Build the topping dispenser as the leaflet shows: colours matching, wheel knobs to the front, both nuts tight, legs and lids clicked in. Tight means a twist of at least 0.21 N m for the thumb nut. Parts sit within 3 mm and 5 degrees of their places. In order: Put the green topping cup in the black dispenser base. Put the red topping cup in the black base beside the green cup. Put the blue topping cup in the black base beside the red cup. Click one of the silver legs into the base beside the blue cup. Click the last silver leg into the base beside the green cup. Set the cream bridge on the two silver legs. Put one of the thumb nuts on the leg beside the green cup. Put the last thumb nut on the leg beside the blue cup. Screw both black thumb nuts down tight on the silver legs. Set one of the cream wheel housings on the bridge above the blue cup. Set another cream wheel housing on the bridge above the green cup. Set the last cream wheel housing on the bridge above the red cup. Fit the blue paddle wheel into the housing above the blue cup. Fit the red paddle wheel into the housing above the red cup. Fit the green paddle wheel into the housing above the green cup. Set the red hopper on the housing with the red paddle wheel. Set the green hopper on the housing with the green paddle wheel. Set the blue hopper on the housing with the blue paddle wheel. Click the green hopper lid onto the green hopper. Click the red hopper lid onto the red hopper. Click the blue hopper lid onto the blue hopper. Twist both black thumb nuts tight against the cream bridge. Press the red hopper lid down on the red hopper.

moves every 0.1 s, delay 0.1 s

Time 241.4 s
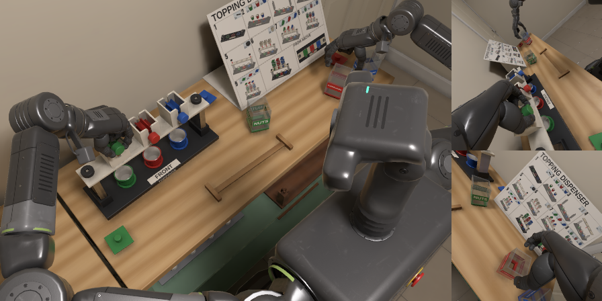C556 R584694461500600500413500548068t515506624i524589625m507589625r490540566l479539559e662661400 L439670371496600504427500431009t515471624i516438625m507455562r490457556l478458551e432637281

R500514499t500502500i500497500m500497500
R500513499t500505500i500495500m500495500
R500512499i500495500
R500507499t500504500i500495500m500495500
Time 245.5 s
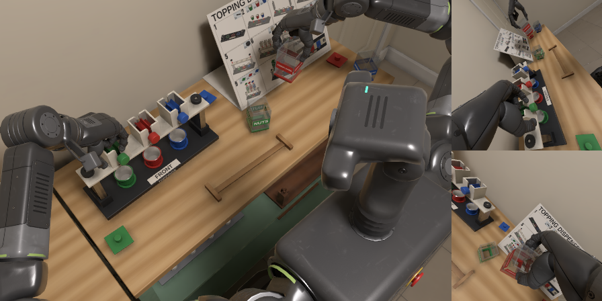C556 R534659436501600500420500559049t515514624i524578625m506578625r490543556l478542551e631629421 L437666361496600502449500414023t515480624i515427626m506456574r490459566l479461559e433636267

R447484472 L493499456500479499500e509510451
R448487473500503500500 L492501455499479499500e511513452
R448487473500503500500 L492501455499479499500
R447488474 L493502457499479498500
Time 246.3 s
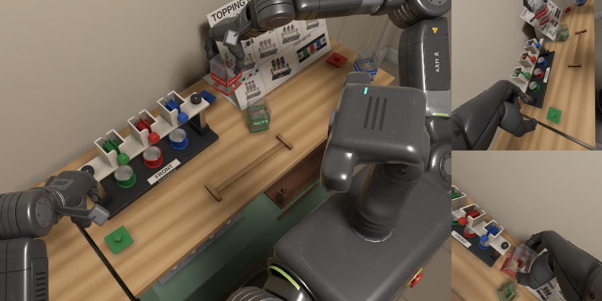C556 R493650416500600500424500565049t515514624i524578625m506578625r490543556l478542551e590608418 L431667331499600500501500400023t515480624i515427626m506456574r490460566l479461559e442647236

R448492474500503501500e444489480 L499500489500488499500
R448493474500503500500e444492476 L501500495499493500500
R448493474500503500500e443496473 L501499498
R447495473500504501500e444499469
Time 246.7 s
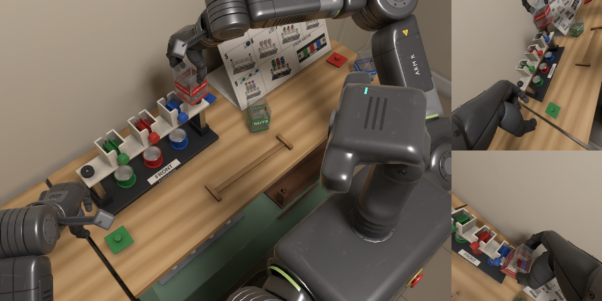C556 R473648406501600500427501568049t515514624i524578625m506578625r490543556l478542551e568605409 L431668327500600500512500401023t515480624i515427626m506456574r490460566l479461559e444649233

R447496473500504501500e445503466
R450498474500504501500
R456501477501505501500e451514468
R468505483501504501500e462519479
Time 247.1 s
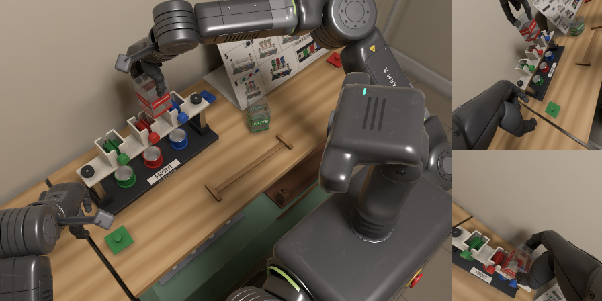C556 R455647397501600499430501571049t515514624i524578625m506578625r490543556l478542551e552606399 L430668327500600500512500401023t515480624i515427626m506456574r490460566l479461559e444649233

R482511491e476521493
R495512498e489516503
hold
R502501500
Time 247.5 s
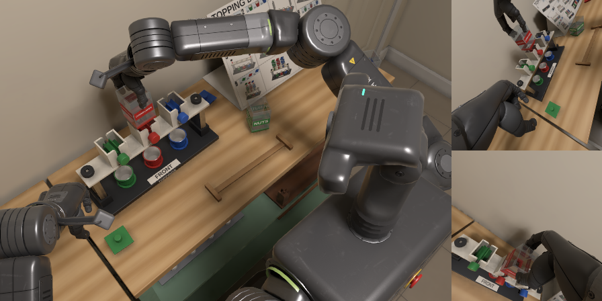C556 R448651394500600500432500573049t515514624i524578625m506578625r490543556l478542551e542614395 L430668328500600500512500401023t515480624i515427626m506456574r490460566l479461559e444649234

hold
hold
hold
hold
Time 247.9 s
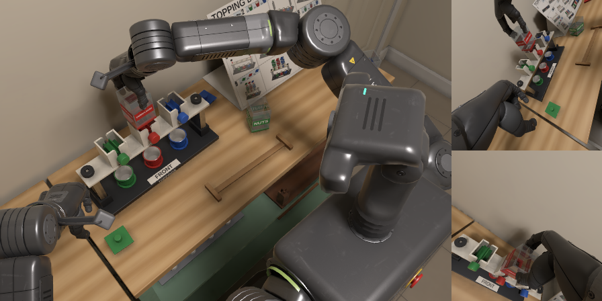C556 R448651393500600500432500573049t515514624i524578625m506578625r490543556l478542551e542614395 L430668327500600500512500401023t515480624i515427626m506456574r490460566l479461559e444649233

hold
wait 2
R504498500 L503498501
hold
L503498501
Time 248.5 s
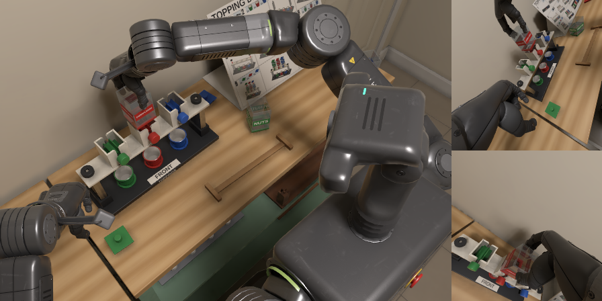C556 R448651393500600500432500573049t515514624i524578625m506578625r490543556l478542551e542613396 L431668328500600500512500401023t515480624i515427626m506456574r490460566l479461559e443649234

hold
hold
R501500501498501499500
R500501502496501497500e492509498
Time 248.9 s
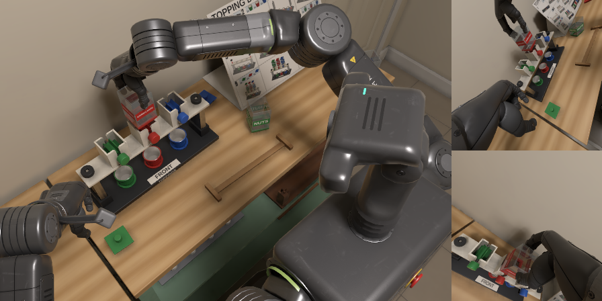C556 R448651394500600500432500573049t515514624i524578625m506578625r490543556l478542551e542613396 L431668328500600500512500401023t515480624i515427626m506456574r490460566l479461559e443649234

R498502504495500495500 L502499500
R497502505494500495500
R498502505495500495500
R500502503496500497500
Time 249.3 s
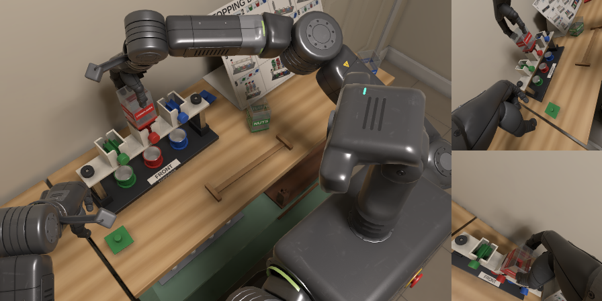C556 R447652395507599492433510573049t515514624i524578625m506578625r490543556l478542551e538617394 L431668328500600500512500401023t515480624i515427626m506456574r490460566l479461559e443649234

R501503502498500498500
R501503501
R500502501
R500501502
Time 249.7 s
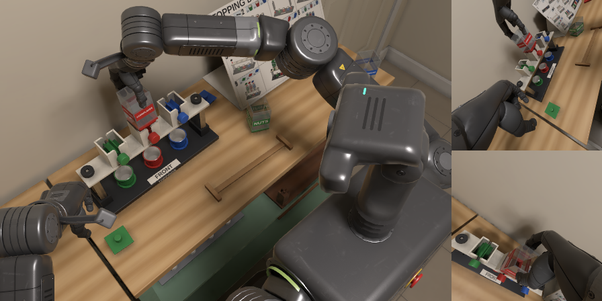C556 R447654396509599490433513573049t515514624i524578625m506578625r490543556l478542551e537619394 L431668328500600500512500401023t515480624i515427626m506456574r490460566l479461559e443649234

R502500500503500503500
R505501496506500505500
R508502494507500507500
R508503494506500506500
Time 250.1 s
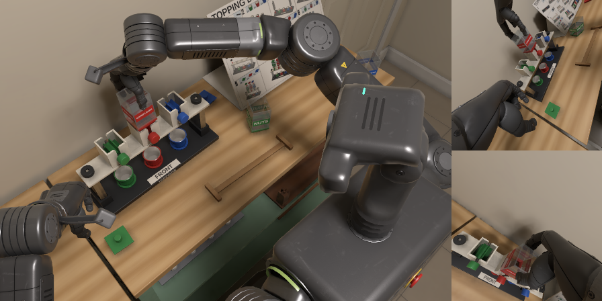C556 R447655395505600495433507574049t515514624i524578625m506578625r490543556l478542551e538618395 L431668328500600500512500401023t515480624i515427626m506456574r490460566l479461559e443649234

R506503496
hold
hold
R502500500
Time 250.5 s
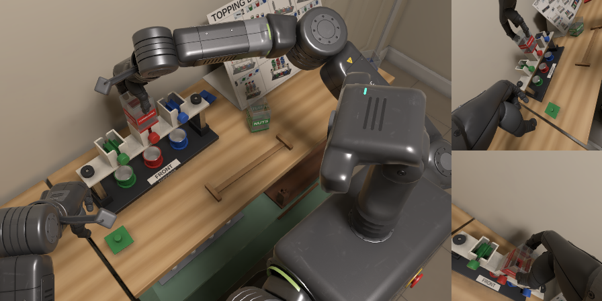C556 R448656394501600499432501574049t515514624i524578625m506578625r490543556l478542551e542617398 L431668328500600500512500401023t515480624i515427626m506456574r490460566l479461559e443649234

hold
R502500500
hold
Rt501511499i499494500m500495499
Rt500501500i500500501m500499500
Rt500499500i500501500m500501500
Rt500499500i500502500m500502500
Rt500498500i500502499m500502500
Rt500498500i500503500m500503500
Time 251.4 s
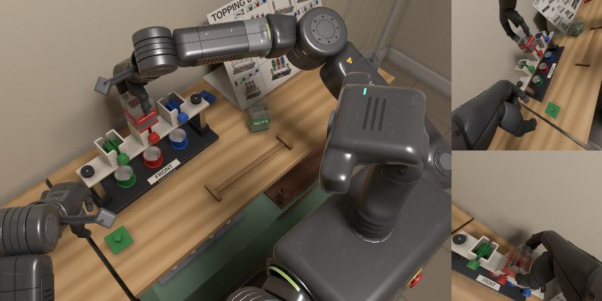C556 R448656394501600499432501574054t515512624i524580626m507580625r490543556l478542551e542617398 L431668328500600500512500401023t515480624i515427626m506456574r490460566l479461559e443649234

Rt500493500i500506500m500507500r500499504l500499503
Rt500495500i500506500
Rr500498507l501498506
hold
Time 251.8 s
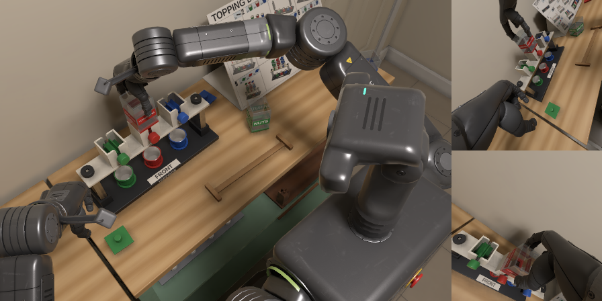C556 R448656394501600499432501574065t515507624i524586625m507587625r490542560l478540554e542617398 L431668328500600500512500401023t515480624i515427626m506456574r490460566l479461559e443649234

Rr499500503l500500503
Rr500500502l500500502
Rr500500502l500500502
hold
R502494500 L505499504
R502485500r500499501 L512500511500499500500
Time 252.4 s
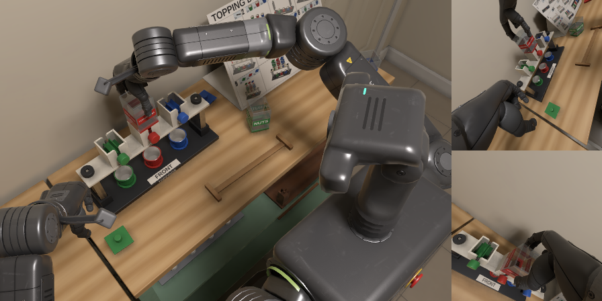C556 R448656394501600499432501574066t515506624i524587625m507587625r490541565l479539559e542617398 L431668328500600500512500401023t515480624i515427626m506456574r490460566l479461559e443649234

R504475501 L521501522500498500500
R507469503 L530503531
R519471509500503501500 L537504539500498501500
R534478517500506501500 L542505543500498500500e487477535
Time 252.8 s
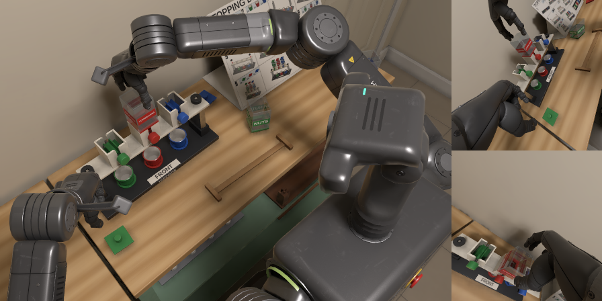C556 R450647395501600499433501574066t515506624i524587625m507587625r490540566l479539559e544613397 L439669337500600499514499401023t515480624i515427626m506456574r490460566l479461559e440644241

R548486523500507500500 L543505546500498500500e487475541
R555493527500507500500 L544505547500498500500e489472547
R555499527500506500500 L543506546e492473551
R555503527500506500500 L543506545501498500500
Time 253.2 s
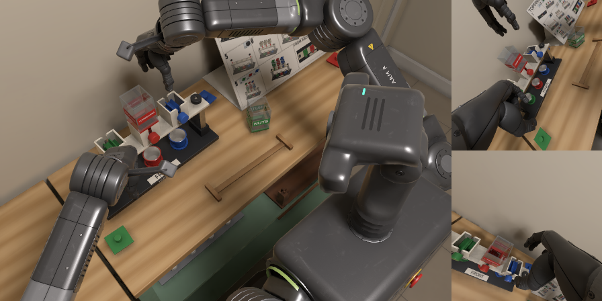C556 R467643404500600499439500580066t515506624i524587625m507587625r490540566l479539559e560610408 L455671354500600499516499401023t515480624i515427626m506456574r490460566l479461559e435633259

R555505527500505499500 L543507545
R555506527500505499500 L543506546501498500500
R556507527500504499500e551506521 L544506546e507480564
R555509527500504500500e552507517 L543506546e513481564
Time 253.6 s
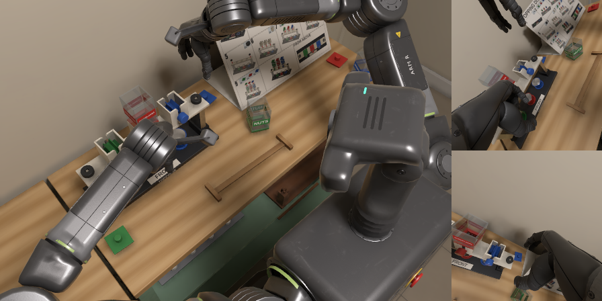C556 R485645413500600499444500583066t515506624i524587625m507587625r490540566l479539559e574611416 L468674369500600499518499402023t515480624i515427626m506456574r490460566l479461559e435627276

R555509527500504500500 L543507545500499500500
R554510527500504500500 L543508545501498500500
R554511527500504499500 L543507545501498500500
R554512527500504499500 L542507545501498500500e528496559
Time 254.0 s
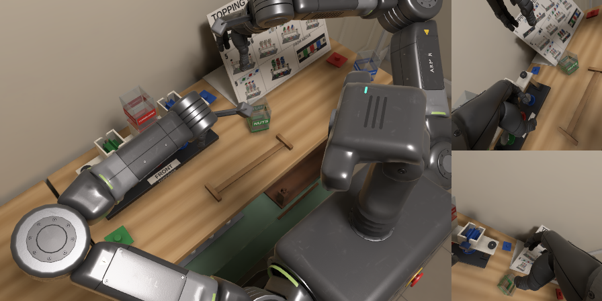C556 R508649425499600499449500586066t515506624i524587625m507587625r490540566l479539559e599617423 L486677389500600499520499402023t515480624i515427626m506456574r490460566l479461559e443621306

R554512526500504499500 L542508545e534495557
R553512526500504500500 L541509545501498500500
R553512525500503500500e552522496 L542510545
R552513525500504499500 L541510544501498500500
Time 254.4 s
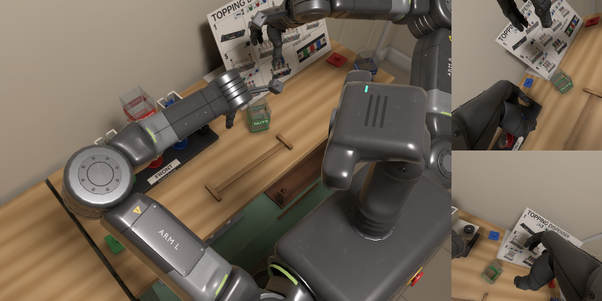C556 R528654435499600499454500589066t515506624i524587625m507587625r490540566l479539559e619626424 L502681407500600499522499403023t515480624i515427626m506456574r490460566l479461559e456620327

R552514525500504499500 L540511542
R551514525500504500500 L536512538501498500500
R552515525500504500500 L529513531501498500500e528527533
R552515525500504500500 L521512522e519530526
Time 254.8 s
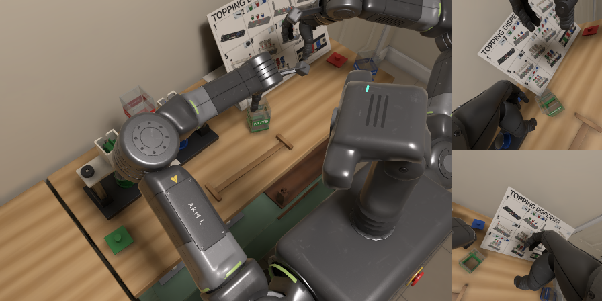C556 R545659444500600499458501591066t515506624i524587625m507587625r490540566l479539559e632634422 L516685422500600499524499403023t515480624i515427626m506456574r490460566l479461559e467624340

R551516524500504499500 L511509512500499500500e510525515
R551517525500504499500 L504505504e505515508
R551515525501504499500 L500500500e502503502
R552518525501504500500 Le502502502
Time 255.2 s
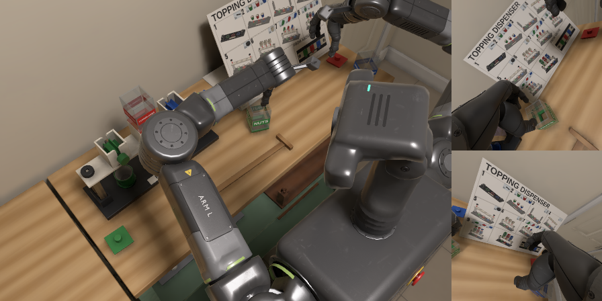C556 R565666454500600499462501593066t515506624i524587625m507587625r490540566l479539559e647644415 L521689428500600499526499403023t515480624i515427626m506456574r490460566l479461559e473633347

R551519525501504500500
R551519525500505500500 L500498499
R550521524500505500500
R550522524500506500500
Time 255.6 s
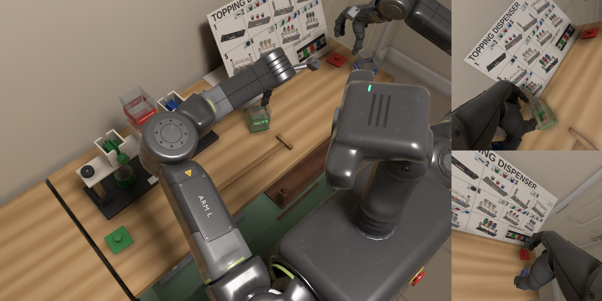C556 R587674466499600499469501595066t515506624i524587625m507587625r490540566l479539559e659656404 L522689428500600499526499403023t515480624i515427626m506456574r490460566l479461559e472633347

R547523522501506500500e513518481
R543524521501507499500e511516484
R532523516501506499500
R522521510
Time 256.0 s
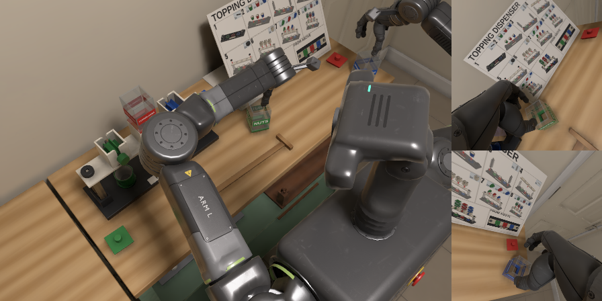C556 R603683474499600499475501597066t515506624i524587625m507587625r490540566l479540559e663661399 L522689428500600499526499403023t515480624i515427626m506456574r490460566l479461559e472634347

R511514504500502500500
R504507501
hold
hold
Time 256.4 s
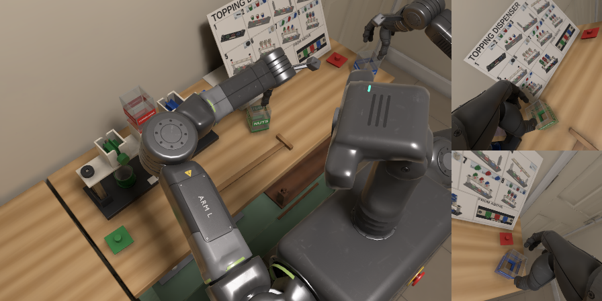C556 R609689477500600499479501598066t515506624i524587625m507587625r490540566l479540559e664662397 L522689428500600499526499403023t515480624i515427626m506456574r490460566l479461559e472633347

hold
R500498499
hold
L499499498
L498499498
hold
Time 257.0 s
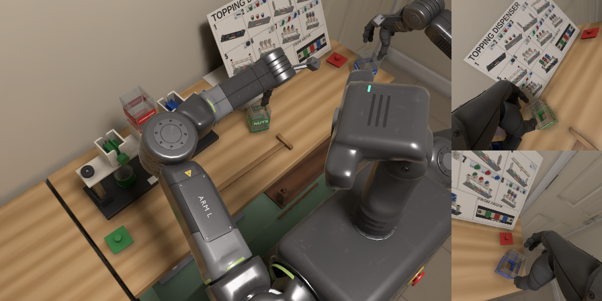C556 R609689477500600499479501598066t515506624i524587625m507587625r490540566l479539559e664662397 L521689428500600499526499403023t515480624i515427626m506456574r490460566l479461559e472633347

hold
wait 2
Lt500503501i500496501m500500503
Lt500512502i501486502m499498519
Lt500523501i502476500m498478541
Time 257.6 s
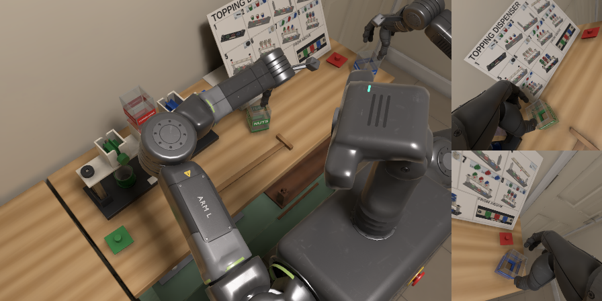C556 R609689477500600499479501598066t515506624i524587625m507587625r490540566l479540559e664662397 L521689428500600499526499403029t515484625i515421627m506457580r490460566l479461559e472633347

Lt500527498i507475498m499453546
Lt500521497i507481497m501448531
Li506490498m502459510
Lm501477501
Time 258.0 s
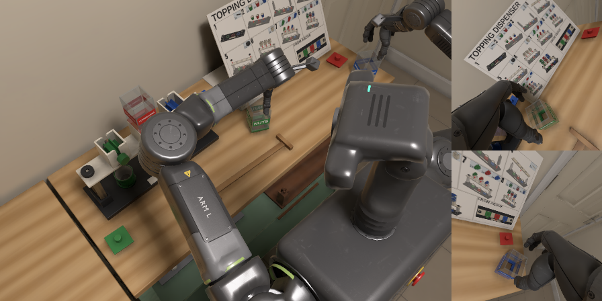C556 R609689477500600499479501598066t515506624i524587625m507587625r490540566l479540559e664662397 L521689428500600499526499403091t515510624i522396625m505410626r490460566l479461559e472633347

hold
Lt500498501i500502501m500504500
Lt500493501i500507501m500511500
Lt500489501i500512501m500511500
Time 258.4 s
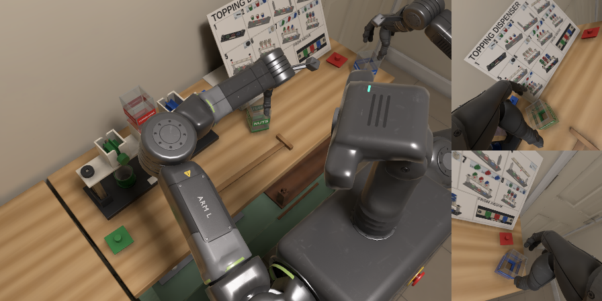C556 R609689477500600499479501598066t515506624i524587625m507587625r490540566l479539559e664662397 L521689428500600499526499403096t515511623i524395625m506399625r490460566l479461559e472633347

Lt500486501i500512500m500510500
Li500510500m500505500
Li500504500m500505500
Lt500498498i500503500m500502500
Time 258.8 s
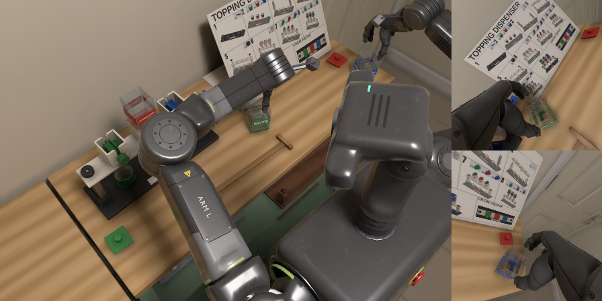C556 R609689477500600499479501598066t515506624i524587625m507587625r490540566l479539559e664662397 L521689428500600499526499403071t515496626i523410626m506410625r490460566l479461559e472633347

Lt500501500i500504500m500504500
Lt500501500i500501500m500501500
Lt500499500
Lm500499500
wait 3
L499500499
L500506498501499500500e500507502
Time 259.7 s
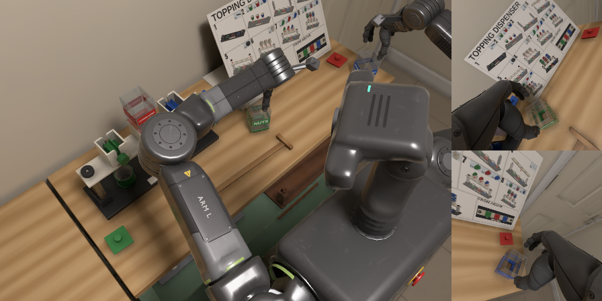C556 R609689477500600499479501598066t515506624i524587625m507587625r490540566l479540559e664662397 L521689428500600499526499403067t515494625i524412626m506412625r490460566l479461559e472633347

L500513498e497518503
L500517498501499499500e496524504
L499516498e497523504
L499515499e499518503
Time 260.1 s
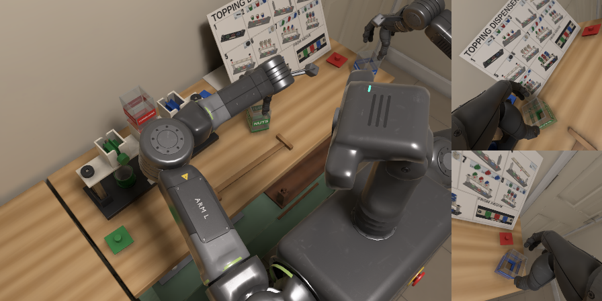C556 R609689477500600499479501598066t515506624i524587625m507587625r490540566l479539559e664663397 L521695428501600500527500404067t515494625i524412626m506412625r490460566l479461559e470641348

L500514499t500499500i500501500m500502500e501518504
L500513499t500496500i500504500m500505500e501517503
L500513498e501517503
L500508498t500496500i500504500m500505500e501510502
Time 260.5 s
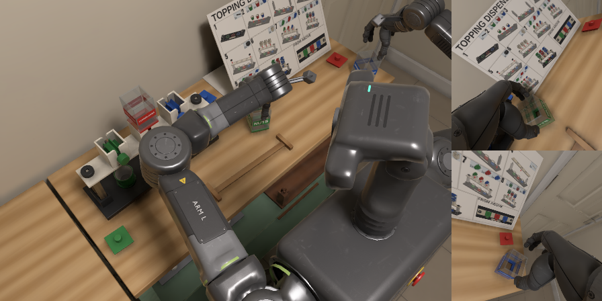C556 R609689477500600499479501598066t515506624i524587625m507587625r490540566l479540559e664662397 L521700428501600500527500404061t515492625i523415626m506416625r490460566l479461559e470647348

Lt500496500i500504500m500505500e502505502
Lt500496500i500504500m500505500
Lt500496500i500505500m500505500
Lt500496500i500505500m500505500
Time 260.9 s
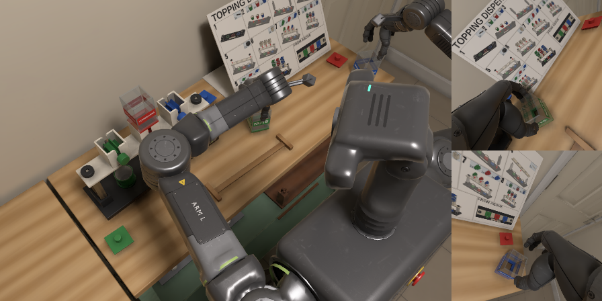C556 R609689477500600499479501598066t515506624i524587625m507587625r490540566l479540559e664662397 L521701428501600500527500404053t515488625i523420626m506421626r490460566l479461559e469648348

Lt500501500i500505500m501500500
Li500501500m500501500
Lt500492499i500502499m500504498r500500499l500500499
Lt501483498i500506499m500508498r500500497l501500498
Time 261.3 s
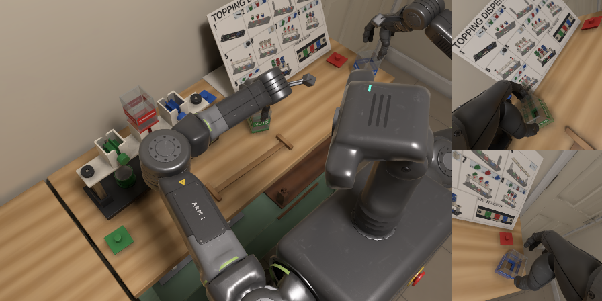C556 R609689477500600499479501598066t515506624i524587625m507587625r490540566l479539559e664662397 L521701428501600500527500404052t515489625i524422626m506422626r490460566l479461559e469648348

Lt501477496i499509498m500510497l501500497
Lt501479497i499509499r500500497
L499495499t501479497i499511499m500512498r500500497l501500497
L499486499r500500497
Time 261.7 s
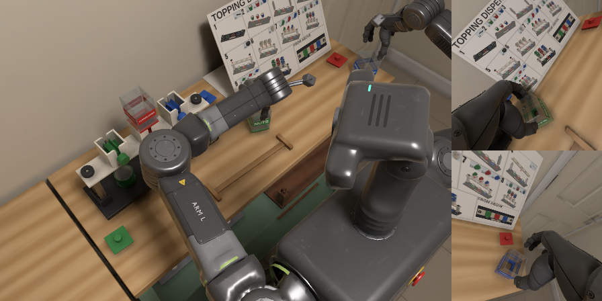C556 R609689477500600499479501598066t515506624i524587625m507587625r490540566l479539559e664662397 L521701428501600500527500404049t515486624i524423625m506423625r490460562l479461556e469648348

L498475499500499500500r500500497l500500498
L496465497r500500497l500500498
L491458494500497500500
L483451490500496500500m499511497r500499498l500499498
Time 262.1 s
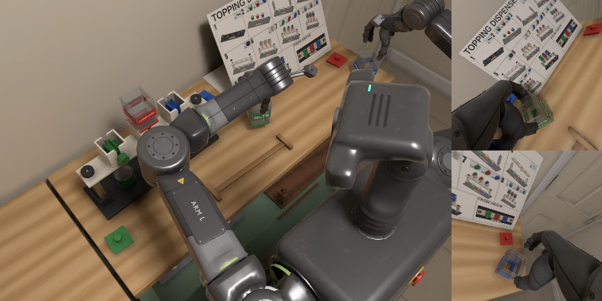C556 R609689477500600499479501598066t515506624i524587625m507587625r490540566l479540559e664662397 L520690427500600500528500404049t515487624i524423626m507423626r491460559l479461553e469643347

L477448486500494500500e490472487
L471448483500494500500e487470483
L469451482500494500500t502478497r499499499l500499499
L466452481500495500500
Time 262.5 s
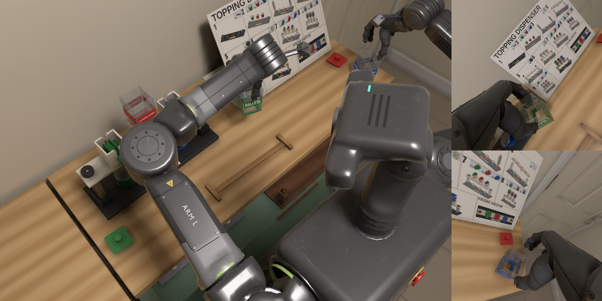C556 R609689477500600499479501598066t515506624i524587625m507587625r490540566l479539559e664662397 L512673423500600500535500406049t515487624i524423626m506423626r491459558l479460552e465635343

L465454480500495500500
L464455479500495500500r500499499l500499499
L463456479500495500500
L461457479500495500500e488481477
